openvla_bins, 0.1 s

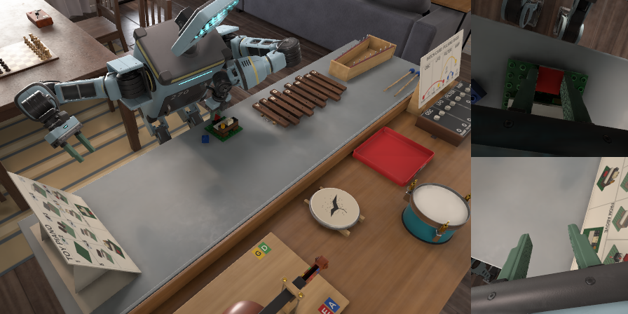R -507 -10 1161, 58 74 32, -31 57 -76, 48. L -92 -191 1581, -17 55 82, 71 -50 49, 31. Base. Camera 1039, 0 -70 -71

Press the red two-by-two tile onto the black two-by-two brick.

108 127 123 137 148 129 112 128 128 128 128 128 128 0 128 128 128
